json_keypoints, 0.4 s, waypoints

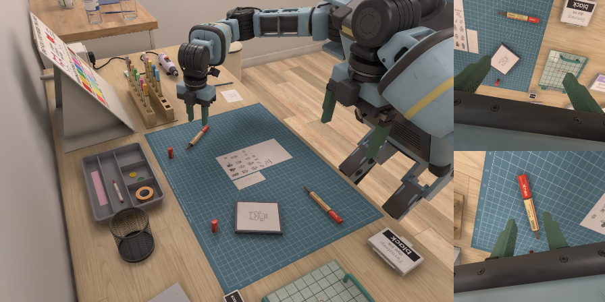R 538 -316 74, 0 0 -100, -60 80 0, 40. L 408 142 291, 0 0 -100, 0 100 0, 110. Base. Camera 829 465 652, -34 -68 -65, -90 44 1
{"right": {"points": [538.0, -316.5, 194.4, 556.3, -339.7, 74.4, 520.5, -292.1, 74.5]}, "left": {"points": [407.5, 142.3, 411.2, 407.4, 207.4, 291.2, 407.8, 77.4, 291.1]}, "base": [0.0, 0.0, 0.000]}

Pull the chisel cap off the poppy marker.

{"right": {"points": [569.9, -290.4, 153.2, 588.4, -313.5, 33.2, 552.3, -266.1, 33.3]}, "left": {"points": [407.6, 142.1, 411.2, 407.5, 207.2, 291.2, 407.9, 77.2, 291.1]}, "base": [-0.2, -0.1, 0.000]}
